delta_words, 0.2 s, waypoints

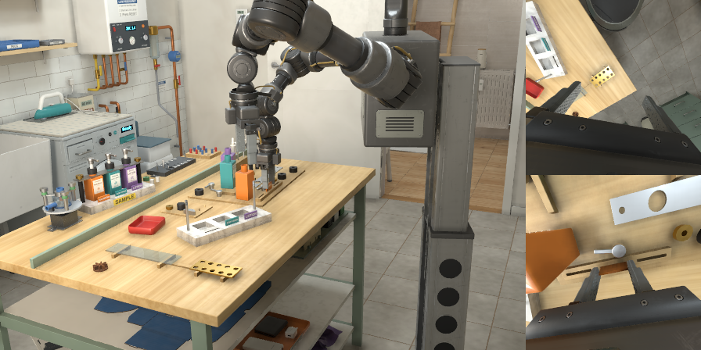R 0 663 1991, -1 100 0, 40 0 92, 49. L -53 373 1360, 0 100 0, 26 0 -97, 110. Base. Camera 709, -1 30 95, 100 3 0

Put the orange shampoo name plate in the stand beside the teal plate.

R up 18 close 6 L right 0 B500500500
